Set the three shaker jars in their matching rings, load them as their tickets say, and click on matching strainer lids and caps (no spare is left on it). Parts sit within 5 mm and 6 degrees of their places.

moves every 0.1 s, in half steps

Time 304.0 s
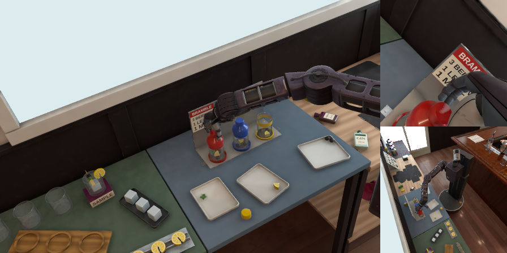C540 R492709485500600500449500586042t512512604i520566605m506567605r492534555l482533550e570651456

R502494498
R502478498t501505500i500498500m500498500r500500499
R502456500t500502500i500499500r500501500
R512436505t501505500i500498500r500500499
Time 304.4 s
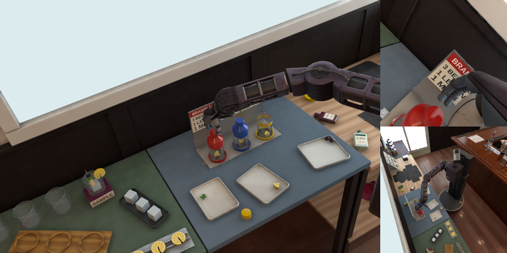C540 R492705485500600500449500586038t513515604i520565605m506566605r492534555l482533550e571649457

R529432512500496500500t500499500i500501500m500501500r500500501
R554448529500494500500i500500501m500499500e561466552
R579472543500492500500
R591486551500492500500i500499500
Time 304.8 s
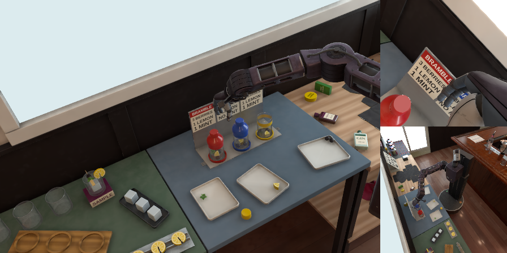C540 R505695492500600501446499584038t513514604i520565606m506564605r492534556l482533550e583641467

R593492550498490500500
R591496549498490498500
R591498551500492498500
R591500551500492500500
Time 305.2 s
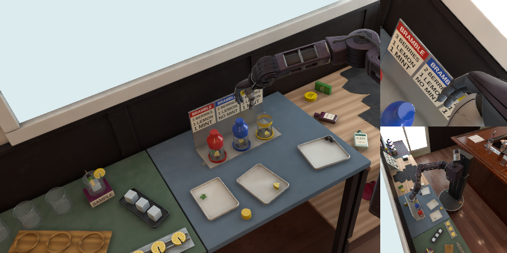C540 R524694503500600500440500580038t513514604i520564605m506564605r492534556l482533550e603639477

R591502551500490500500
R591506549500490498500
R591508549500492498500
R589510549500492500500
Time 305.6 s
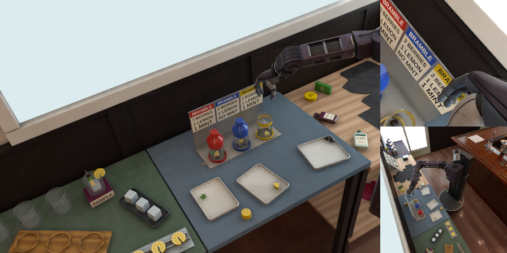C540 R544695513500600500435500576038t513514604i520564605m506564605r492534556l482533550e622640481

R589514549500490500500
R589518549500490500500
R587522549500492500500
R583530547
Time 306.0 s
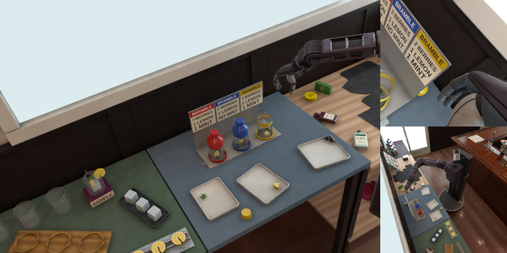C540 R562700524499600500430500572038t513514604i520564605m506564605r492534556l482533550e638644481

R575536542
R552538527e526514496
R531538514e514508497
R512522505
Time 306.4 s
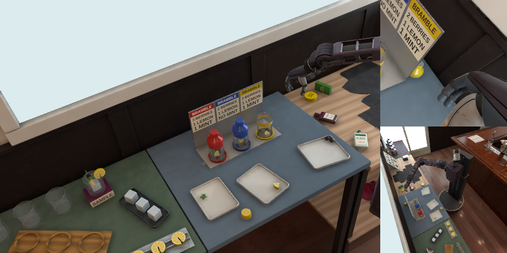C540 R572708529499600500430500572038t513514604i520564605m506564605r492534556l482533550e645647480

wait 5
R498498498
hold
hold
hold
hold
R502498498 B500500501
R504498498 B500500502
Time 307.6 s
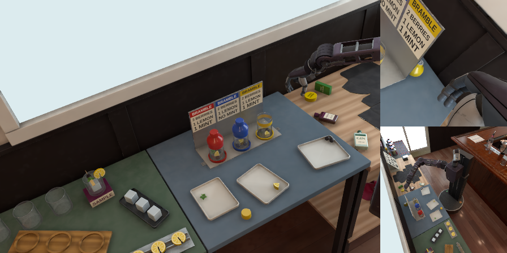C540 R572708529500600500430500572038t513514604i520564605m506564605r492534556l482533550e645648480

R506498498 B500499503
R508498500500502500500 B500499504
R510498501 B500499505
R512500499500504498500 B499499506
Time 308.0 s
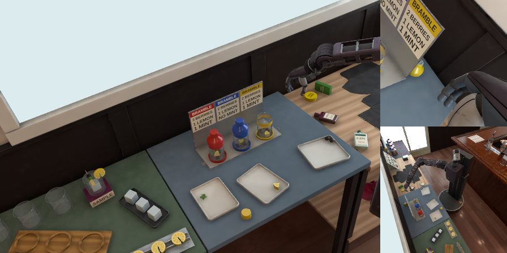C540 R572708529499600500430500571038t513514604i520564605m506564605r492534556l482533550e645648480

R512498499 B499499507
R516498501502504500500 B500499508
R516498501 B500499508
R518500501500504500500 B499498509
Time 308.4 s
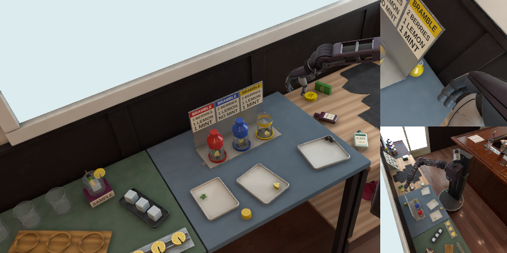C540 R572708529500600500430500572038t513514604i520564605m506564605r492534556l482533550e646648480

R520498503 B499498511
R524498503500504500500 B500498512
R524500503500506500500 B500498512
R524500503500506500500 B499498513
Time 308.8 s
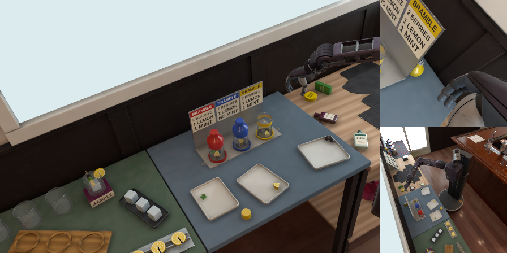C540 R572708529500600500430500572038t513514604i520564605m506564605r492534556l482533550e646648481

R526498502500506500500 B499498514
R530498502500506500500 B499498515
R530498504500506500500 B499497516
R532498506500506500500 B499497517
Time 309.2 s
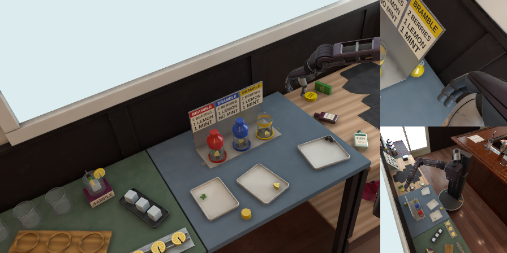C540 R572708529500600500430500572038t513514604i520564605m506564605r492534556l482533550e646648482

R534498504500506500500 B499497517
R536500504500508500500 B499497518
R536498504500508500500 B499497519
R538498506500508500500 B499497519
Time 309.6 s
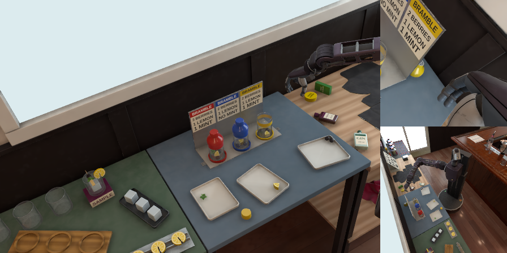C540 R572708529499600500430500571038t513514604i520564605m506564605r492534556l482533550e647649483

R538498506500508498500 B499497519
R540498506500508498500 B499496521
R540500506500508500500 B499496522
R543500507500508500500 B499496522
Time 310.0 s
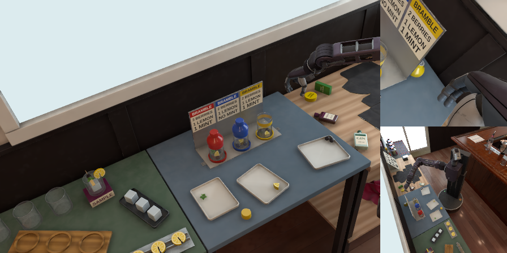C540 R572708529500600500430500571038t513514604i520564605m506564605r492534556l482533550e647649484

R543500507500510500500 B499497522
R544498505502510500500 B499496523
R544498505502510500500 B499496523
R547498507500508500500 B499496523
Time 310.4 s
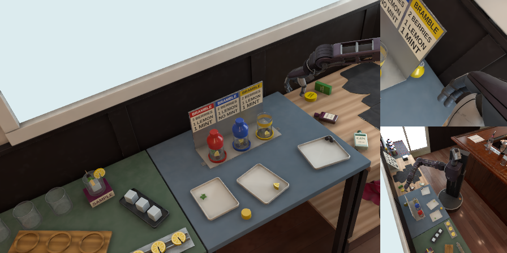C540 R571708529500600500430499571038t513514604i520564605m506564605r492534556l482533550e648650485

R547500507500510500500 B499496524
R547498507500510500500 B499496524
R549500507500510500500 B498496524
R549500507500510500500 B498496525
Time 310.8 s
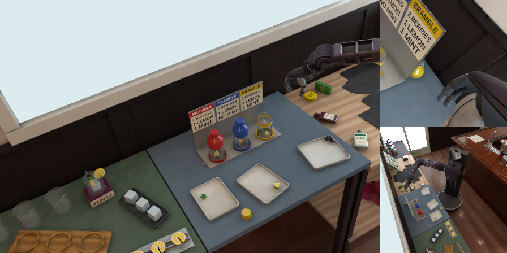C540 R571708529499600500430499571038t513514604i520564605m506564605r492534556l482533550e649651485

R549498507500510498500 B499496526
R549498507500510498500 B499496525
R549500507500510500500 B499496525
R551500507500510500500 B499496525
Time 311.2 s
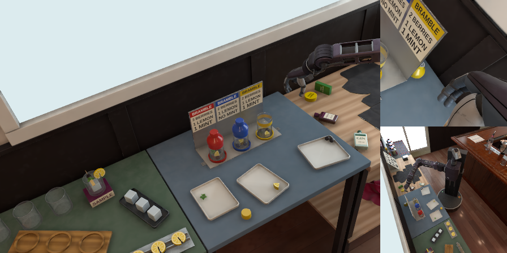C540 R571708529500600500430500571038t513514604i520564605m506564605r492534556l482533550e649652486

R551500509500510500500 B499496526
R549500509500510500500e535512482 B498495526
R549498509500510500500 B498495526
R551498507500510500500 B499496526
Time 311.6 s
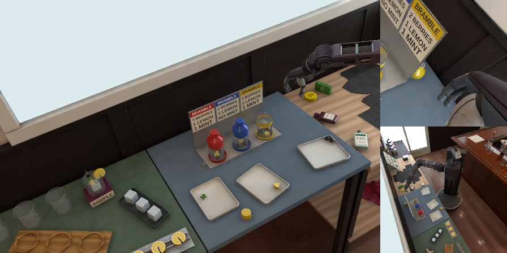C540 R570708529500600500430500571038t513514604i520564605m506564605r492534556l482533550e649654486

R549500507500510498500 B499496525
R547500507500510498500 B499496525
R549500509500510500500 B499496525
R549498509500510500500 B499496524
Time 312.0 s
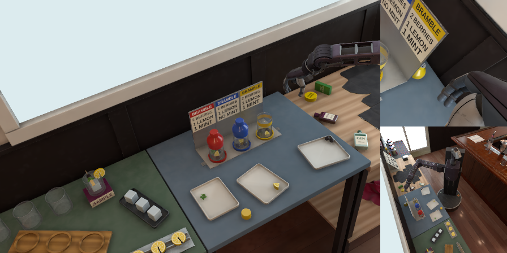C540 R570708528500600500429500571038t513514604i520564605m506564605r492534556l482533550e649655486

R547498507500510500500e531512482 B498496524
R547500507500510500500 B498496524
R547500507500510500500 B499496524
R547500507500510500500 B499496524
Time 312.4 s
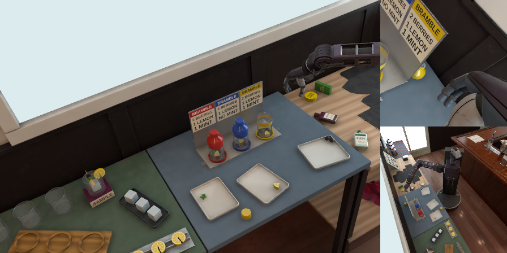C540 R570708528499600500429500571038t513514604i520564605m506564605r492534556l482533550e649657486

R545500507500510498500 B499496524
R545498507500508498500 B499496523
R543498507500508500500e529506482 B499496522
R541500508500508500500e527512482 B499496522
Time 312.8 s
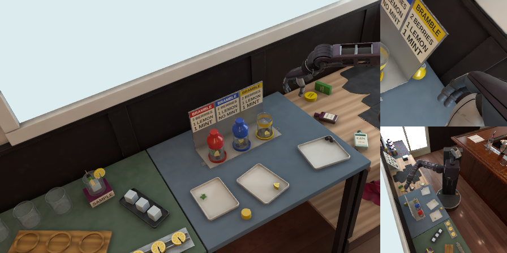C540 R570708528500600500429500570038t513514604i520564605m506564605r492534556l482533550e648657485

R540500506500510500500 B499497522
R538500506500508500500 B499497521
R538498506502508500500 B499497520
R536498506502508500500 B499496519
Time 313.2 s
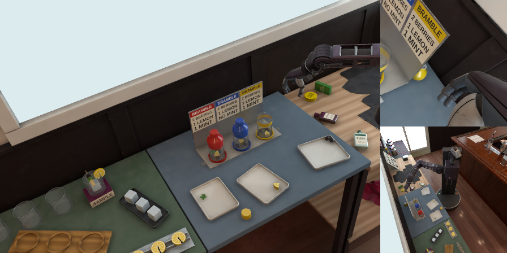C540 R569708528500600500429500570038t513514604i520564605m506564605r492534556l482533550e648658485

R536500506500508500500 B499497519
R534500506500508500500e519504487 B499497519
R532498506500506498500e519506487 B499497518
R530498504500506498500 B499497517
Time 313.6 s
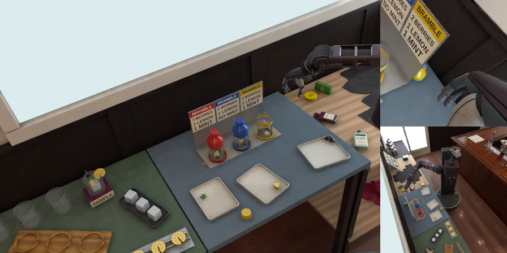C540 R569708528500600500429500570038t513514604i520564605m506564605r492534556l482533550e647658484

R530500506500506500500 B499497515
R528500504500506500500 B499498515
R526500504500506500500 B499498514
R524500503500506500500 B499498514
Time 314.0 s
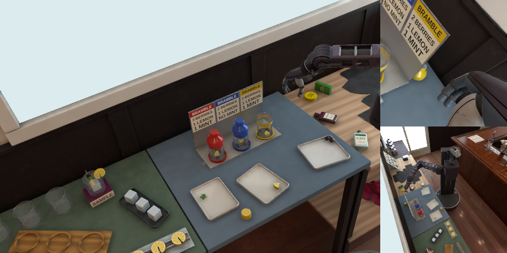C540 R569708528500600500429500570038t513514604i520564605m506564605r492534556l482533550e647658483

R524498503500506500500 B499498513
R522498505 B499498512
R520498503500504500500e511506491 B500498511
R518500503500504500500 B500498510
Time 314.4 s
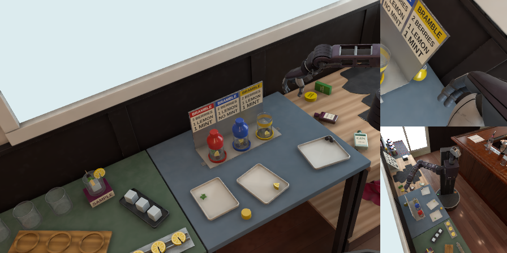C540 R569708528500600500428500570038t513514604i520564605m506564605r492534556l482533550e647658483

R514500501500504500500 B500498509
R514500501500504500500 B499499508
R514500501 B499499507
R512498499500502498500 B500499506
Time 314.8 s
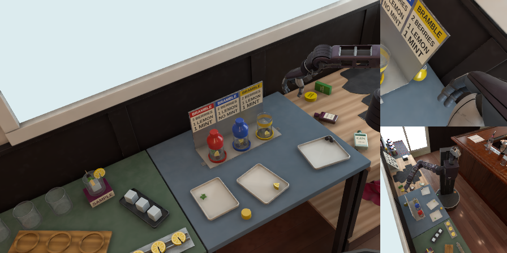C540 R569708528499600500429500570038t513514604i520564605m506564605r492534556l482533550e647658483

R508498500502502498500 B500499505
R504500500502502500500 B500499505
R504500500500502500500
R504500500 B500500502
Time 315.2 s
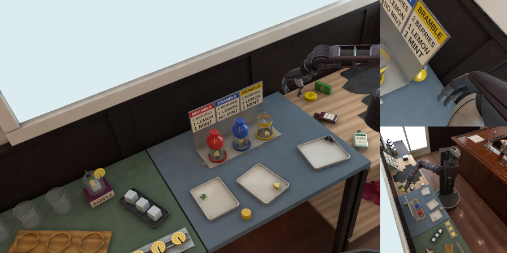C540 R569708528500600500429500570038t513514604i520564605m506564605r492534556l482533550e646658483

hold
hold
R500498498
hold
hold
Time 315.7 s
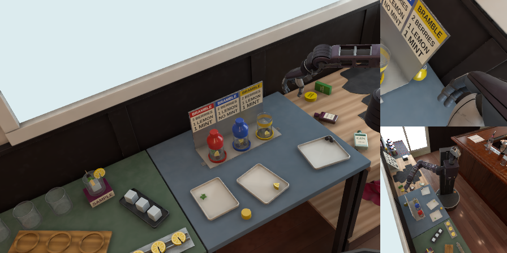C540 R569708528500600500429500570038t513514604i520564605m506564605r492534556l482533550e646658483

hold
Re500486502
Re496458506
hold
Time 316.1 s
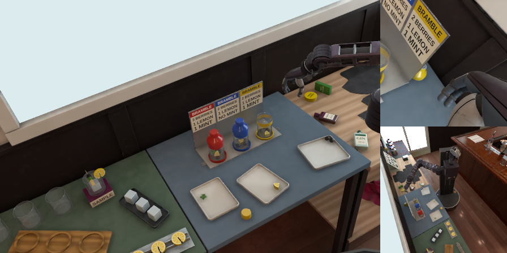C540 R569708528500600500429500570038t513514604i520564605m506564605r492534556l482533550e646654483

hold
Re475408512
Re463380514
Re462402508
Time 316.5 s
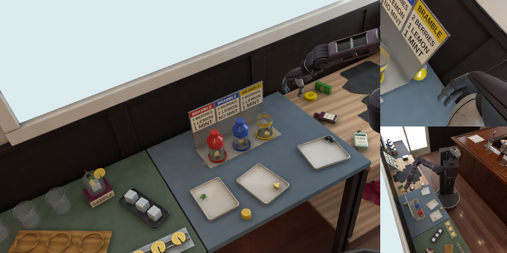C540 R569708528500600500429500570038t513514604i520564605m506564605r492534556l482533550e642638485

Re466434504
Re460440504
Re460446502
Re464458502
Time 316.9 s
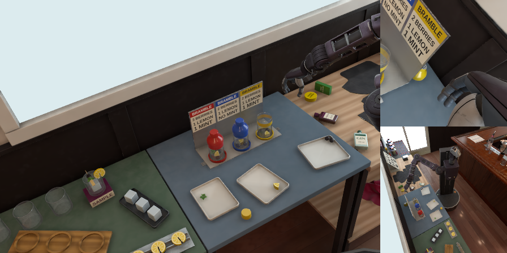C540 R569708528500600500429500570038t513514604i520564605m506564605r492534556l482533550e634626486

hold
hold
hold
R502500498 B500500501
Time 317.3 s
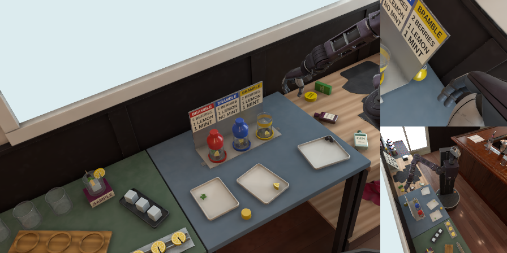C540 R569708528500600500429500570038t513514604i520564605m506564605r492534556l482533550e632623486

R508498500500502500500 B500499504
R514498499500504500500 B499498508
R522500501500506500500 B498496512
R530500500500506500500 B498495516
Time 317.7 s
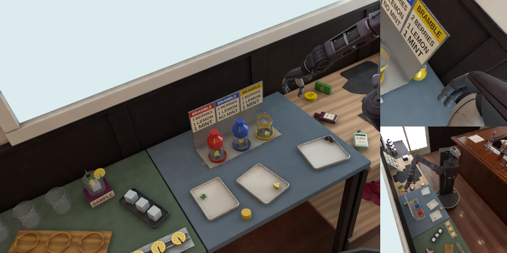C540 R569708528500600500429500570038t513514604i520564605m506564605r492534556l482533550e632623486

R534500502500506500500 B498495519
R536500500500508500500 B498495520
R536498500500508500500 B498494520
R538498502500508498500 B498494519
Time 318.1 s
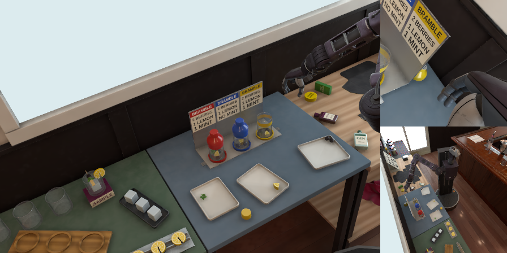C540 R569708528500600500429500570038t513514604i520564605m506564605r492534556l482533550e632622486

R532500502500508498500 B498495518
R526500500502506500500 B499496515
R520498497502504500500 B499497511
R512498497 B499498507
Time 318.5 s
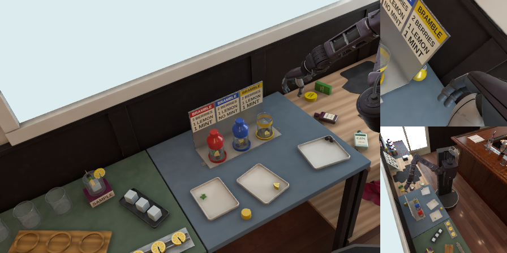C540 R569708528500600500429500570038t513514604i520564605m506564605r492534556l482533550e632622486

hold
hold
hold
R492502502500492500500
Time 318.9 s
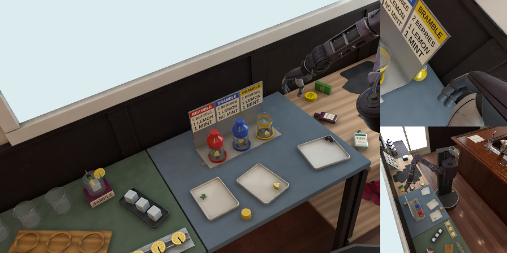C540 R569708528500600500428500569038t513514604i520564605m506564605r492534556l482533550e631622486

R487506511500486500500
R481512515500480500500
R475512520500474500500
R470514526502468500500
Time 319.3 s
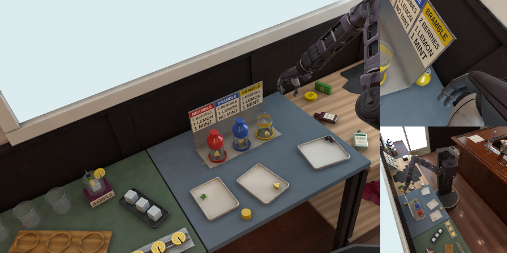C540 R565710532500600500418500557038t513514604i520564605m506564605r492534556l482533550e617615489

R468518530502464500500
R468520530500462500500
R468520528500462500500
R466518528500462500500
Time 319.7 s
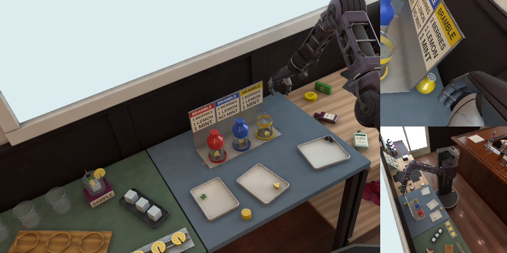C540 R558715539500600500405500532038t513514604i520564605m506564605r492534556l482533550e595618493

R466518526500462502500
R463518522500462500500
R459518517500462500500
R454518509500462500500
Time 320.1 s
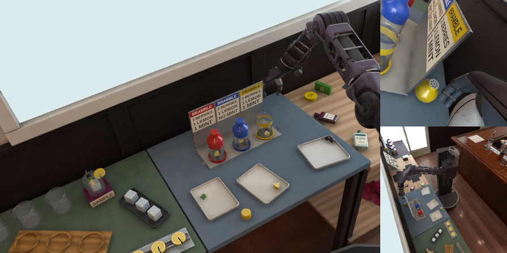C540 R550719544500600500400500505038t513514604i520564605m506564605r492534556l482533550e586630496

R454516503500462502500
R456514495502464502500
R455512489502468500500
R453510483500480500500
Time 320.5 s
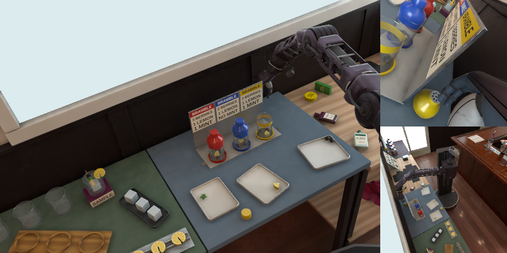C540 R541722543500600500402500480038t513514604i520564605m506564605r492534556l482533550e581641498

R449512481500490500500
R455510483
R465508486
R479502491
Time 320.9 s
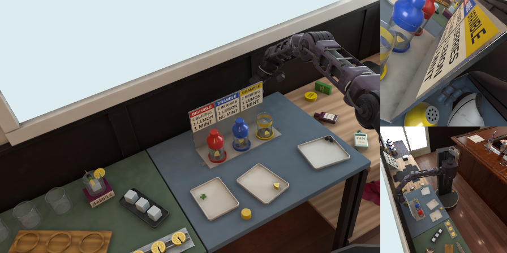C540 R532724541500600500403500478038t513514604i520564605m506564605r492534556l482533550e578645497

hold
hold
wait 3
R498500496
hold
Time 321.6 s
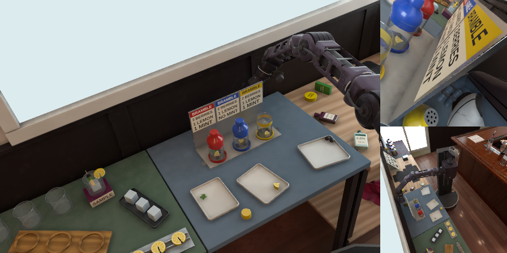C540 R532724540500600500403500478038t513514604i520564605m506564605r492534556l482533550e578645497

hold
hold
R500514496500498500500
R500530496
R500532498
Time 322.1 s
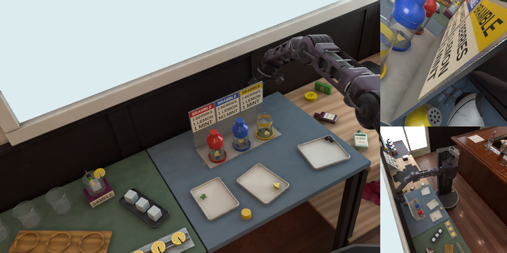C540 R531727540500600500403500477038t513514604i520564605m506564605r492534556l482533550e577648497

R500524498
R502512496
hold
hold
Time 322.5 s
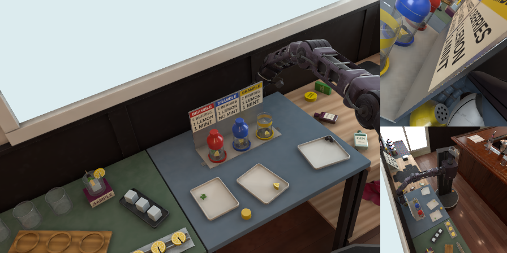C540 R532731540500600500403500477038t513514604i520564605m506564605r492534556l482533550e576651497

hold
R500498498t500504500i500495500m500496500
hold
Rt500504500i500495500m500496500
Rt500504500i500495500m500496500
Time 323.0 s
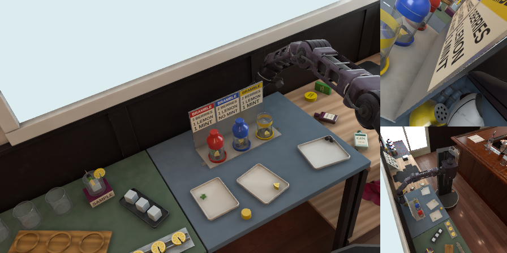C540 R531731540500600500403500477031t513517604i520560605m506561605r492534556l482533550e576651497

Ri500495500m500496500
Rt500503500i500495500m500496500
Rt500503500i500495500m500496500
Rt500499500i500501500m500496500
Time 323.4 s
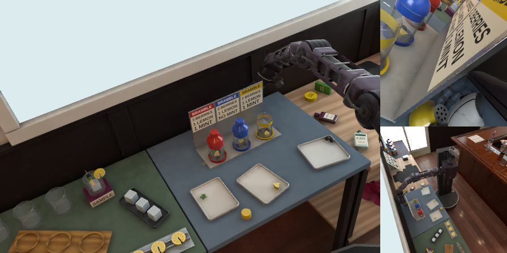C540 R531731540500600500403500477023t513519604i520555606m506556605r492534556l482533550e576651497

Rm500496500
Rt500503500i499497500m499500500r500500499
Rt501510498i499494499m500499499r500500498l500500499
Rt501515497i499491498m500497498r500500497l501500498
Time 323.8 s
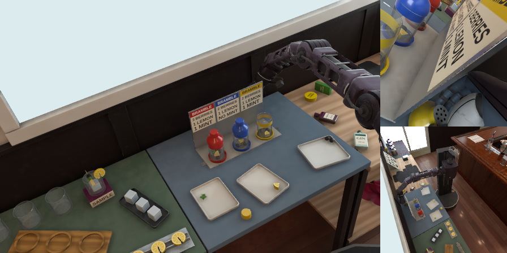C540 R532730540500600500403500477023t513519604i520554606m505555605r492534555l482533550e576651497

Rt501514497m500495498
Rt501514497i499492498m500494498r500500498l501500498
Rr500500498l501500498
Rr500500498
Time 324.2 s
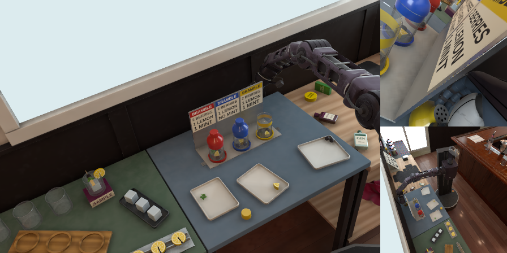C540 R532730540500600500403500477021t512521604i520553606m506555605r492534552l483533547e576651497

Rr500500498l500500498
R502492498
R506478500t502514497r500500498l500500498
R520468507
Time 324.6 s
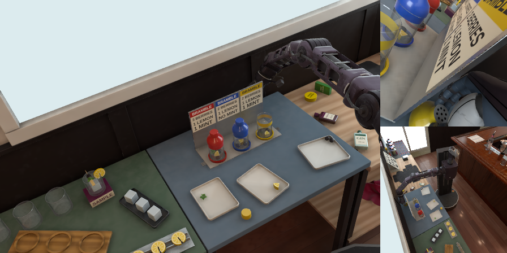C540 R532730540500600500403500477021t512521604i520553606m506555605r492534551l482533546e577649497

R541468516r500500498l500501498
R562470526
R578472535
R590466531
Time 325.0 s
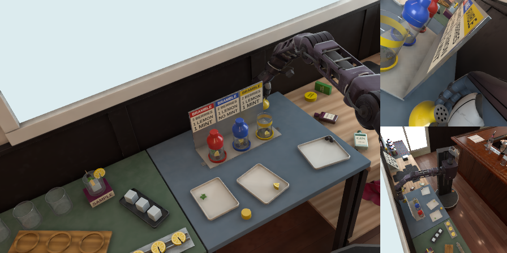C540 R542723545500600500403500477021t512521604i520554606m506555605r492534548l482534544e579646498

R593458514i499492497r500501499l500501500
R585450487502498500500
R567446450500494500500e527400486
R545444419500492498500e529382476
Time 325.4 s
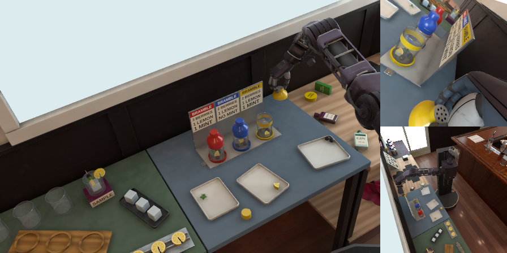C540 R560715546499600501403500476021t512521604i520553605m506555605r492534548l482534543e583633497

R520446403500490498500t503513497m499494498r499501499l500501499
R492452398500490498500
R460460402498490498500
R434472410498490498500
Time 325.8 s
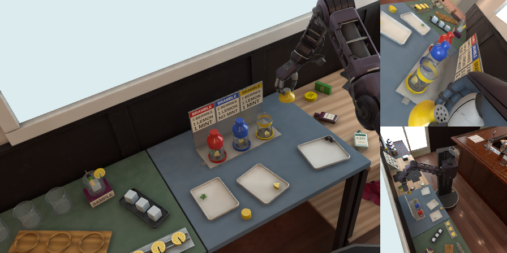C540 R563704527500600501404500471021t513521605i520553605m505554605r491535547l482535543e586611489

R417480421498490500500
R416490433498490500500
R424498444
R443510457
